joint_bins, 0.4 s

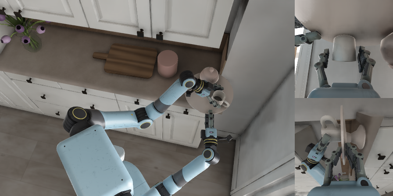R joints 31 -8 95 62 -60 -144, 643 -7 985, 59 81 0, 0 0 -100, 11. L joints 60 -15 79 15 -90 -25, 714 19 1030, 59 -49 -65, 64 77 0, 82. Torso joints 344. Camera 128 -356 2261, 20 41 -89, 85 -52 -5

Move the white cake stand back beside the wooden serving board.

128 128 128 128 128 128 0 126 134 161 139 110 158 199 128
